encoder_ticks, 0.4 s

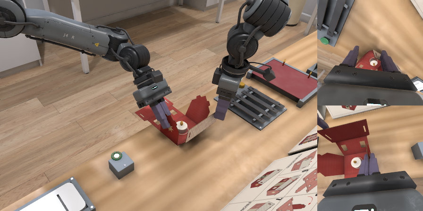R joints -3 14 -73 84 56 -36 -154, 324 -35 857, 71 2 -70, 2 -100 0, 5. L joints 57 24 -98 83 -61 -26 -10, 406 103 900, 1 -4 -100, 44 -90 4, 64. Torso joints 721. Base. Camera 712 -428 1411, -55 51 -66, 65 76 4
2010,2212,1212,3001,2684,1638,294,5,2696,2324,932,2990,1349,1754,1929,64,721,0,0,2048

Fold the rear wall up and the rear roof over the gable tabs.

2011,2212,1214,3000,2682,1636,295,1,2621,2424,955,3029,1537,1831,1831,64,721,0,0,2048
